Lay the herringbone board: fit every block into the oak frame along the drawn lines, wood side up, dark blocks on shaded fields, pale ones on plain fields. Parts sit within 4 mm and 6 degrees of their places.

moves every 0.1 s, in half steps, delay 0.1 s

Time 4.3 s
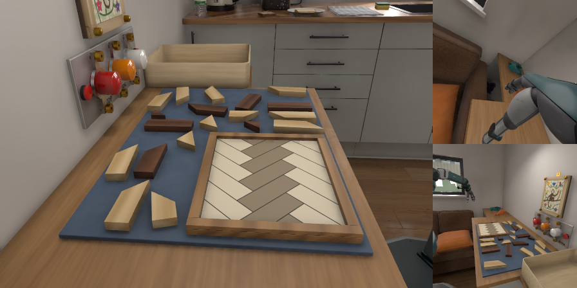C529 R557535295500600500436500423096t515488623i521606624m504606625e629476388

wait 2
Re500494500
R500502500e498486498
Re498478498
Re498474498
Re498470496
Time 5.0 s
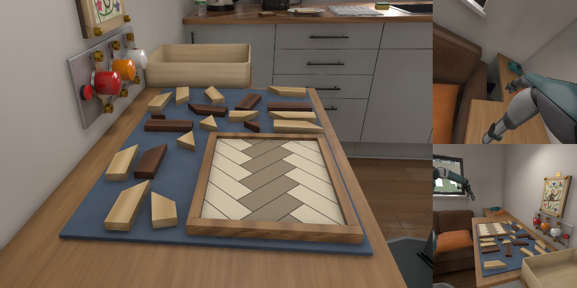C529 R557535295500600500436500423096t515488623i521606624m504606625e628472388

Re496468496
Re496464496
Re496462494
Re494462494
Re494464492
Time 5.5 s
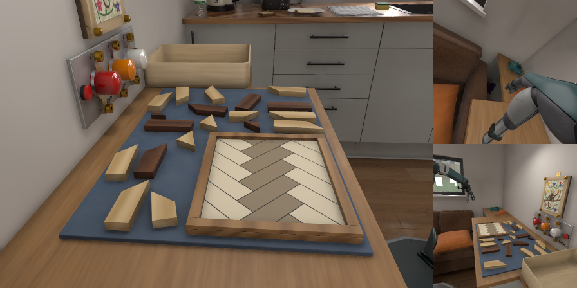C529 R557535295500600500436500423096t515488623i521606624m504606625e627463386

Re494464492
Re494468492
Re496472494
R500498500e496478494
Re496482496
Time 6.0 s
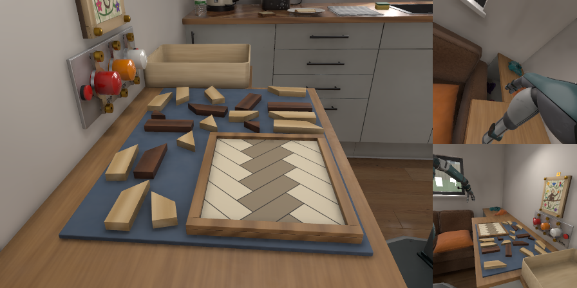C529 R557535295500600500436500423096t515488623i521606624m504606625e626455384

hold
Re498492498
hold
hold
hold
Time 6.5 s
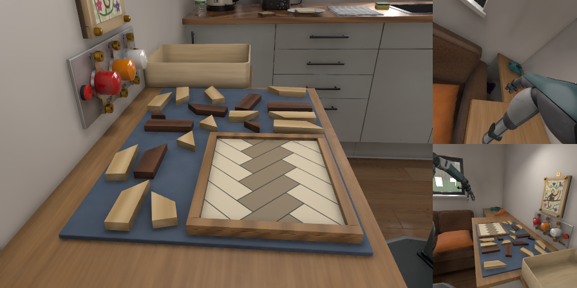C529 R557536295500600500436500423096t515488623i521606624m504606625e625453384

hold
B500500501
B500500510
B500500525
R502498500 B500500543
B500500557
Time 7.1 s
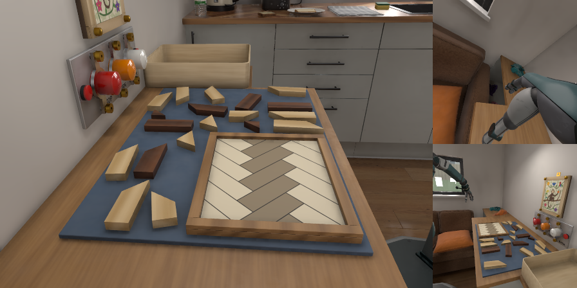C529 R568535286500600500443500418096t515488623i521606624m504606625e628453381

R502500500 B500500565
B500500566
B500500563
R500498500 B500500554
B500500539
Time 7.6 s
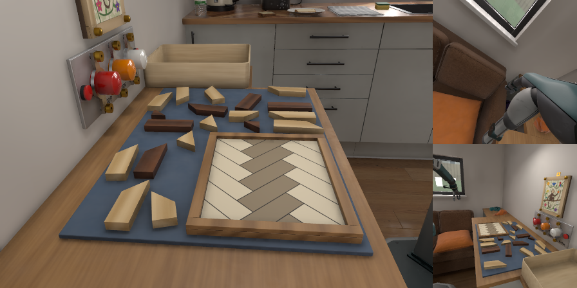C529 R602535267500600500463500407096t515488623i521606624m504606625e638453373

R498500500 B500500521
R498500501 B504500506
R498500501 B517500499
B532500498
B542500499
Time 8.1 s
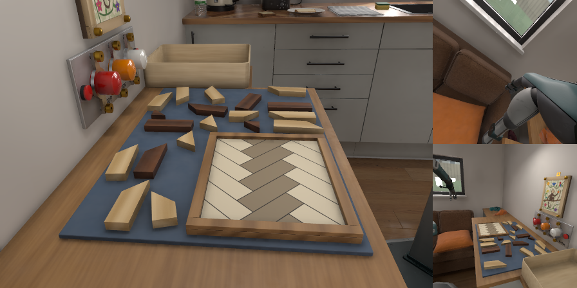C529 R599535262500600500465500406096t515488623i521606624m504606625e635453368

B540500500
B529500500
B513500498
B502500489
B498500473
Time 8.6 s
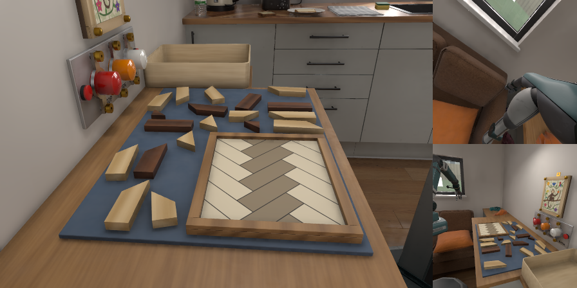C529 R587535255500600500464500407096t515488623i521606624m504606625e624453361

R497498503 B499500455
R494502500 B500500442
R498500502 B500500435
B500500434
B500500439
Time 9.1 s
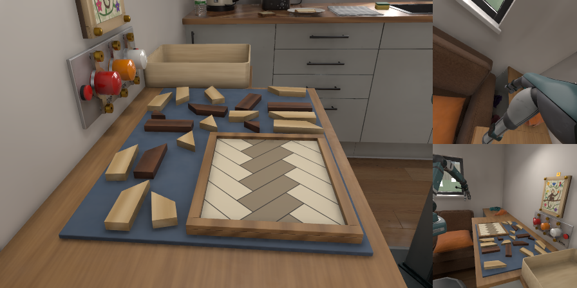C529 R556535273500600500445500416096t515488623i521606624m504606625e614453369

B500500451
B500500466
B500500483
R500500498
R502500498
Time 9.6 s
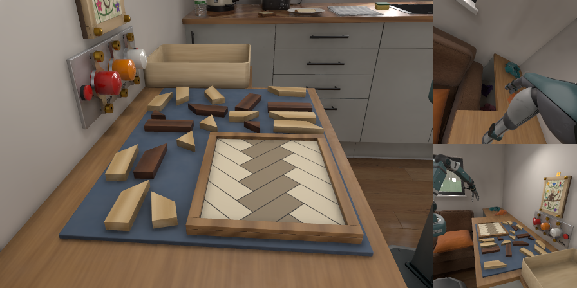C529 R542535284500600500436500423096t515488623i521606624m504606625e610453373

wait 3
R500500500
Ri501500500
Rm501500500
Ri502500500m502500500
hold
